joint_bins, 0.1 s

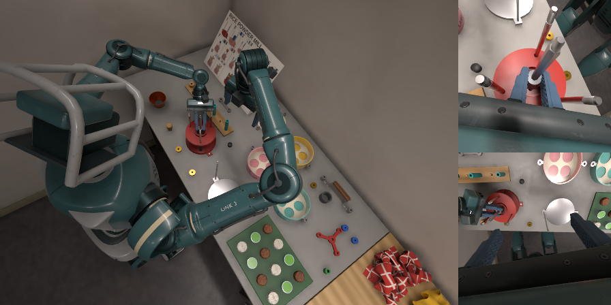R joints 124 28 -97 87 -61 101 -121, 451 -116 382, 0 0 -100, 0 -100 0, 110. L joints 88 29 -106 80 138 -74 82, 423 48 123, -50 -50 -71, -71 71 0, 20. Torso joints 394. Base. Camera 54 -354 1020, 37 23 -90, 68 -73 9

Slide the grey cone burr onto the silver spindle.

127 131 127 128 128 127 132 255 128 128 128 128 128 128 128 3 128 128 128 128
